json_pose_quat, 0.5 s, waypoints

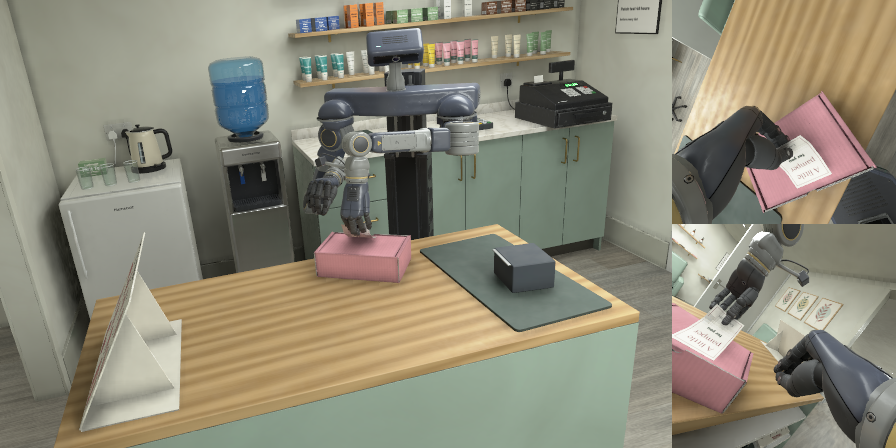R 435 -144 994, 71 1 -70, 70 1 71, 0, tips 14 41 123, 22 50 126, 4 49 125, -13 51 122, -28 53 109. L 552 -9 988, -42 -4 -91, -91 -4 42, 0, tips 14 -41 125, 21 -51 126, 4 -52 123, -13 -47 122, -28 -49 109. Base. Camera 1919 463 1555, -87 -34 -35, -33 94 -8
{"right": {"position": [0.435, -0.144, 0.994], "rotation": [0.271, 0.649, 0.656, 0.272], "gripper": 0.000, "thumb": [0.014, 0.041, 0.123], "index": [0.022, 0.050, 0.126], "middle": [0.004, 0.049, 0.125], "ring": [-0.013, 0.051, 0.122], "little": [-0.028, 0.053, 0.109]}, "left": {"position": [0.552, -0.009, 0.988], "rotation": [0.163, 0.707, -0.674, -0.141], "gripper": 0.000, "thumb": [0.014, -0.041, 0.125], "index": [0.021, -0.051, 0.126], "middle": [0.004, -0.052, 0.123], "ring": [-0.013, -0.047, 0.122], "little": [-0.028, -0.049, 0.109]}, "base": [0.000, 0.000, 0.000]}

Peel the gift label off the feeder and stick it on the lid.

{"right": {"gripper": 0.001, "thumb": [0.014, 0.044, 0.123], "index": [0.021, 0.049, 0.126], "ring": [-0.012, 0.051, 0.121]}, "left": {"position": [0.560, -0.009, 0.960], "thumb": [0.017, -0.057, 0.119], "index": [0.020, -0.040, 0.122], "middle": [0.004, -0.047, 0.121], "little": [-0.027, -0.049, 0.109]}}
